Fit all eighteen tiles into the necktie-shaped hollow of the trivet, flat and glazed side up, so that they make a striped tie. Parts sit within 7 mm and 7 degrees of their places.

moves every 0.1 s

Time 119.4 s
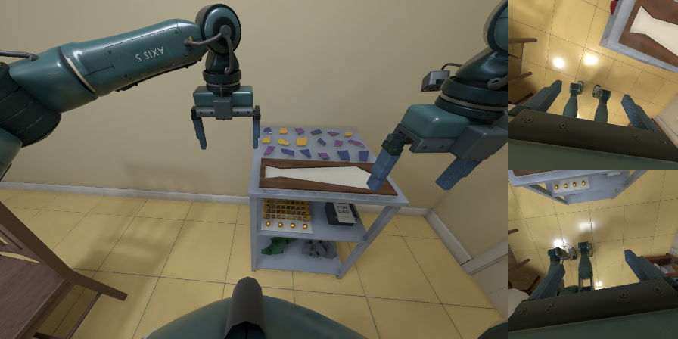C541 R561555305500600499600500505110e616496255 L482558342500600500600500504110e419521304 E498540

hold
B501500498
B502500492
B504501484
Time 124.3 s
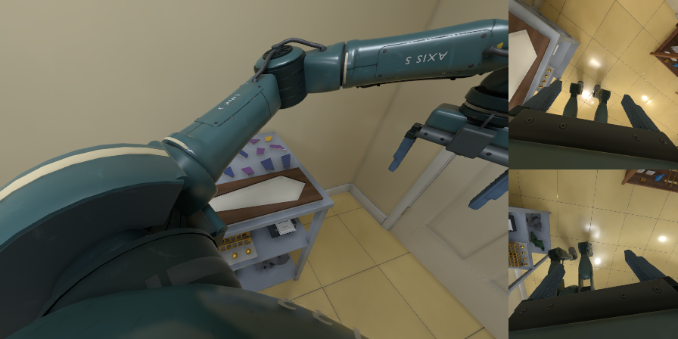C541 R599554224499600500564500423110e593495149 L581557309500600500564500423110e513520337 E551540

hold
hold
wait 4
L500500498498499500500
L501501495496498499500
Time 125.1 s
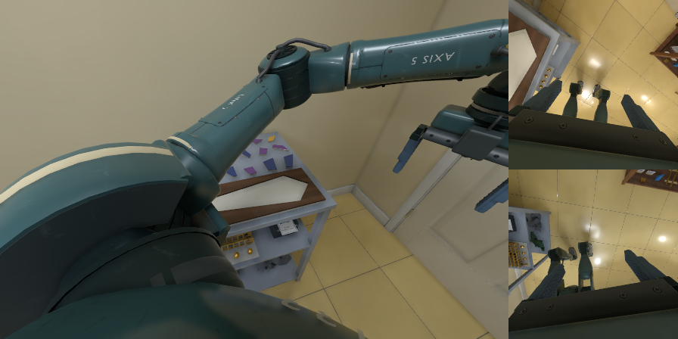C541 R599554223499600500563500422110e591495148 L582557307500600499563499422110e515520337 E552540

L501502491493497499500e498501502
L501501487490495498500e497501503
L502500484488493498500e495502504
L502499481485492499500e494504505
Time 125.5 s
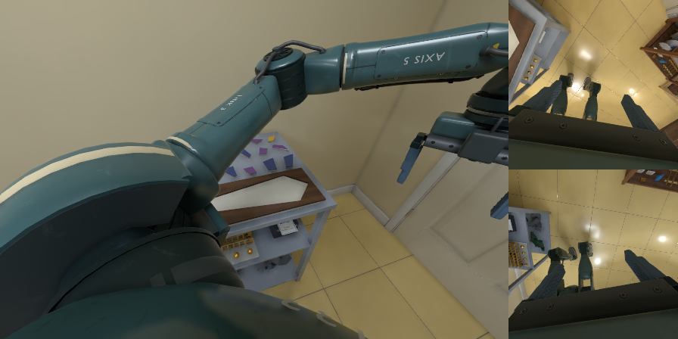C541 R599554223499600500563500422110e591495148 L583558303503599487567489427110e513521338 E552540

L503496478482490499500e493505506
L503493476479488499500e492505507
L504489474476486500500e492505507
L505485473474484502500e492507507
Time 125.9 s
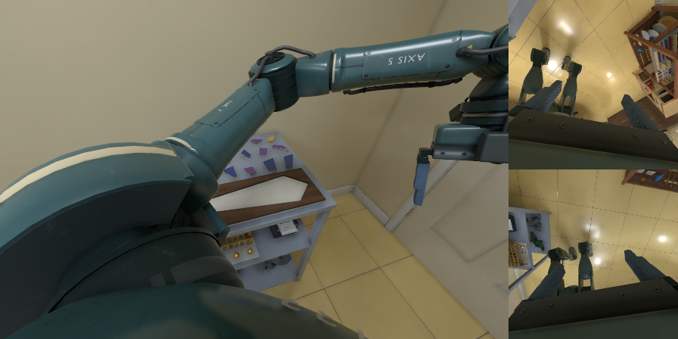C541 R599554223499600500563500422110e591495148 L584556293509591460578469446110e510523341 E552540

L506479473471482503500e490508508
L508472476468480505500e488509509
L509466481466479508500e487509509
L511461487464477510500e487510509
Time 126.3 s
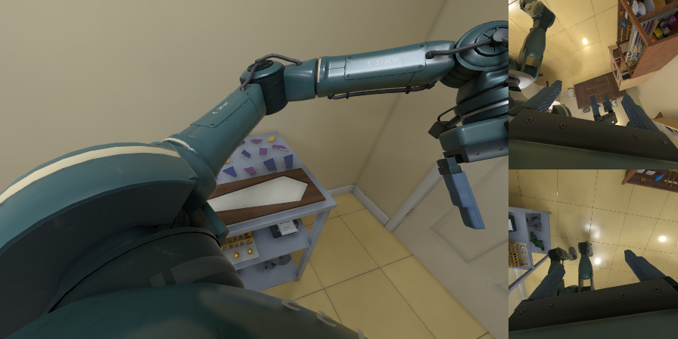C541 R599554223499600500563500422110e591495148 L588543281522561424591460495110e506526344 E552540

L514457495461476513500e485509509
L516454505458476516500e484510509
L518453516457477519500e485509508
L520454527455477521500e483509508
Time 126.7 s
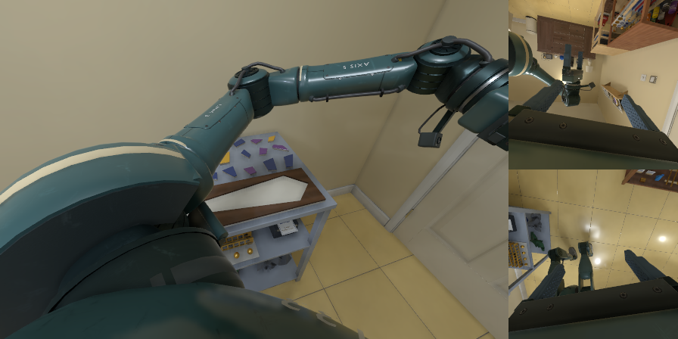C541 R599554223499600500563500422110e591495148 L595523282545516412589496545110e499530348 E552540

L521460539452477523500e482510508
L521467551450478525500e480512508
L521477561449479527500e480511507
L519489568448480527500e481510506
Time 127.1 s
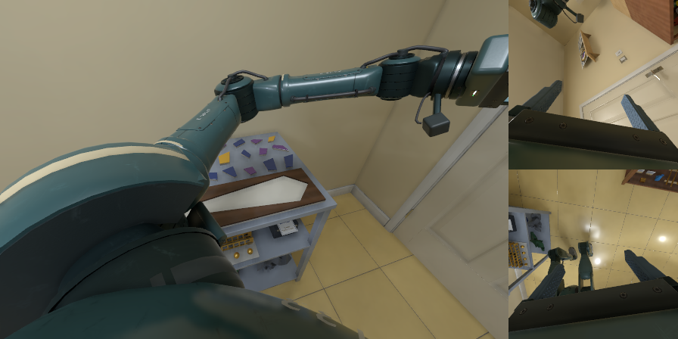C541 R599554223499600500563500422110e591495148 L603509300570482431565557551110e490534351 E552540

L514503571446481527500e481509505
L509518572445482528500e480511505
L504531570445484528500
L497542564445484528500
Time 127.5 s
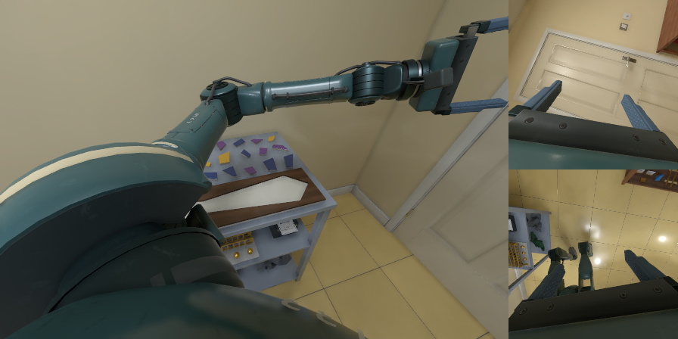C541 R599554223499600500563500422110e591495148 L608512332594478475522597494110e481538353 E552540

L490555558445483528500e478508503
L480563554448481527500e478513502
L468569554456479527500e475513501
L455569555465478527500e469511500
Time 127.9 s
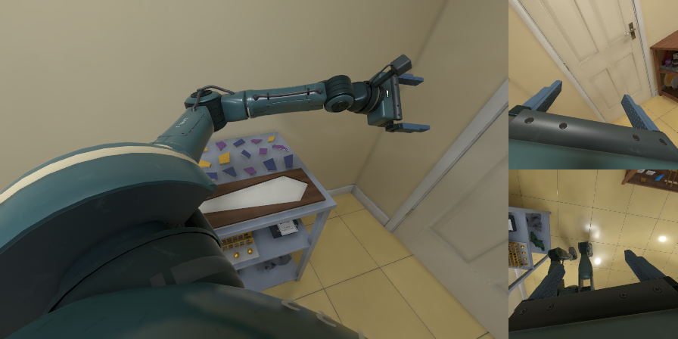C541 R599554223499600500563500422110e591495148 L599542361598518510498559420110e471543354 E552540

L440568558473476527500e464510498
L425567559479476527500e460508496
L413562554482477526500e459504494
L407556544483479526500e459504491
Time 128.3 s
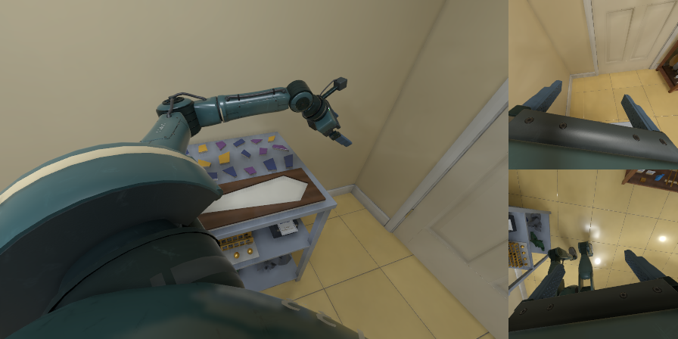C541 R599554223499600500563500422110e591495148 L567571386574561528513528405110e453546352 E552540

L406546532484481524500e461500489
L408538520485482523500e464496488
L412529511486484521500e469494488
L419520504486486519500
